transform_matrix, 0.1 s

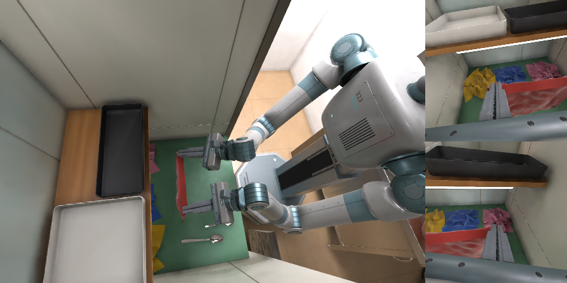R 687 -29 1069, 78 -23 -58, -28 -96 0, 2. L 688 184 1069, 82 0 -58, 0 -100 0, 2. Base. Camera 697 257 1850, -16 -38 -91, -98 13 12
right matrix: 0.555 -0.275 0.785 0.687 -0.158 -0.961 -0.225 -0.029 0.816 0.001 -0.577 1.069; gripper: 0.002
left matrix: 0.578 0.001 0.816 0.688 0.002 -1.000 0.000 0.184 0.816 0.002 -0.578 1.069; gripper: 0.002
base: 0.000 0.000 0.000

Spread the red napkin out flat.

right matrix: 0.541 -0.279 0.793 0.697 -0.154 -0.960 -0.233 -0.031 0.827 0.004 -0.563 1.078
left matrix: 0.564 0.010 0.826 0.697 0.005 -1.000 0.008 0.185 0.826 0.000 -0.564 1.079
